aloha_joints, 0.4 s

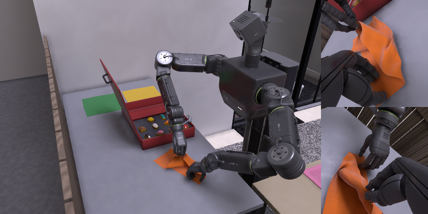R joints 101 24 -130 113 71 -17 19, 403 16 78, 0 1 -100, 17 99 1, 0, tips 13 32 105, 19 43 106, 3 40 105, -11 38 102, -23 39 92. L joints 75 58 -116 122 46 -26 21, 380 132 13, 0 -1 -100, -47 88 -1, 27, tips 13 -20 105, 17 -59 105, 3 -59 105, -11 -59 102, -23 -61 92. Torso joints 731. Base. Camera 876 946 951, -31 -80 -51, -93 37 -2
[1.314, 1.020, -2.026, 2.124, 0.810, -0.460, 0.365, 0.33, 0.013, -0.020, 0.105, 0.017, -0.059, 0.105, 0.003, -0.059, 0.105, -0.011, -0.059, 0.102, -0.023, -0.061, 0.092, 1.756, 0.419, -2.267, 1.972, 1.243, -0.292, 0.331, 0.00, 0.013, 0.032, 0.105, 0.019, 0.043, 0.106, 0.003, 0.040, 0.105, -0.011, 0.038, 0.102, -0.023, 0.039, 0.092, 0.731, 0.000, 0.000, 0.000]

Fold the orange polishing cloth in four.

[1.309, 1.017, -2.027, 2.115, 0.809, -0.454, 0.364, 0.21, 0.013, -0.025, 0.105, 0.017, -0.055, 0.105, 0.003, -0.054, 0.105, -0.011, -0.054, 0.102, -0.023, -0.056, 0.092, 1.758, 0.417, -2.269, 1.970, 1.249, -0.289, 0.327, 0.00, 0.014, 0.044, 0.101, 0.017, 0.035, 0.103, 0.004, 0.038, 0.104, -0.011, 0.038, 0.102, -0.023, 0.039, 0.092, 0.731, 0.000, 0.000, 0.000]
